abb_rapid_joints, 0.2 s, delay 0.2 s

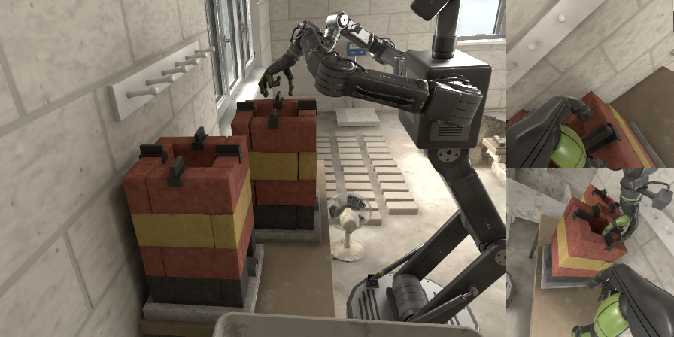R joints 85 83 -51 117 116 -85 -14, 355 -301 462, 0 0 -100, 58 81 0, 44, tips 15 6 125, 15 87 125, 6 44 74, -10 40 66, -21 39 59. L joints 104 1 -78 78 65 -95 73, 525 -87 462, 0 -1 -100, -100 0 0, 70, tips 14 -4 124, 24 -89 125, 6 -89 125, -10 -41 64, -22 -40 58. Torso joints 461. Base. Camera 414 1215 813, 15 -88 -44, -99 -13 -7
T_ROB_R: MoveAbsJ [84.9,82.8,-50.8,117.0,115.9,-84.5,-14.0], vmax, fine, tool0;
T_ROB_R: g_MoveTo 44.1;
T_ROB_R: Set_thumb [15.1,6.2,124.7];
T_ROB_R: Set_index [15.3,86.7,125.5];
T_ROB_R: Set_middle [6.2,43.8,74.4];
T_ROB_R: Set_ring [-9.9,39.8,66.0];
T_ROB_R: Set_little [-21.4,38.8,59.2];
T_ROB_L: MoveAbsJ [104.0,1.1,-77.8,77.9,64.7,-95.4,73.3], vmax, fine, tool0;
T_ROB_L: g_MoveTo 70.4;
T_ROB_L: Set_thumb [14.5,-3.8,123.8];
T_ROB_L: Set_index [23.8,-89.0,125.4];
T_ROB_L: Set_middle [6.1,-89.4,125.2];
T_ROB_L: Set_ring [-9.9,-40.6,64.0];
T_ROB_L: Set_little [-21.6,-39.5,58.5];
Set_torso [460.7];
Set_base [0.0,0.0,0.0];

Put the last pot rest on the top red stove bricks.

T_ROB_R: MoveAbsJ [85.0,82.7,-50.8,117.1,115.8,-84.6,-13.7], vmax, fine, tool0;
T_ROB_R: g_MoveTo 44.3;
T_ROB_R: Set_thumb [15.3,5.6,124.8];
T_ROB_R: Set_index [15.2,87.5,125.5];
T_ROB_R: Set_middle [6.2,43.8,74.6];
T_ROB_R: Set_ring [-10.0,40.0,65.5];
T_ROB_R: Set_little [-21.2,38.7,59.1];
T_ROB_L: MoveAbsJ [106.1,8.8,-73.2,85.8,68.5,-98.9,69.7], vmax, fine, tool0;
T_ROB_L: g_MoveTo 70.3;
T_ROB_L: Set_thumb [14.5,-3.8,123.9];
T_ROB_L: Set_index [23.9,-89.2,125.3];
T_ROB_L: Set_middle [6.0,-89.2,125.2];
T_ROB_L: Set_ring [-9.9,-40.6,65.2];
T_ROB_L: Set_little [-21.5,-39.5,58.3];
Set_base [0.1,0.1,0.0];
